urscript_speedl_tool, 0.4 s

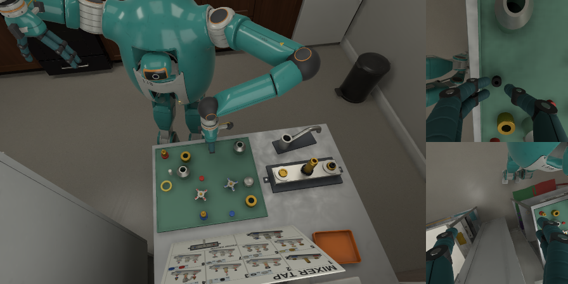R -484 489 572, 0 100 0, 99 0 -13, 126, tips 0 -75 146, 12 74 147, -12 74 147. L -19 827 469, 0 100 2, 13 2 -99, 23, tips 0 21 146, 12 -19 147, -12 -19 147. Base. Camera 877, -1 86 50, 100 1 0

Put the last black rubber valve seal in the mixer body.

speedl(in_tool([0.000, 0.000, 0.000, 0.00, 0.00, 0.00]), a=5) # right
rq_move(0) # right
set_thumb([0.000, 0.000, 0.000]) # right
set_index([0.000, 0.000, 0.000]) # right
set_middle([0.000, 0.000, 0.000]) # right
speedl(in_tool([0.000, 0.000, 0.020, -0.02, 0.00, -0.02]), a=5) # left
rq_move(209) # left
set_thumb([0.000, 0.000, 0.000]) # left
set_index([0.000, 0.000, 0.000]) # left
set_middle([0.000, 0.000, 0.000]) # left
set_base([0.000, 0.000, 0.000])
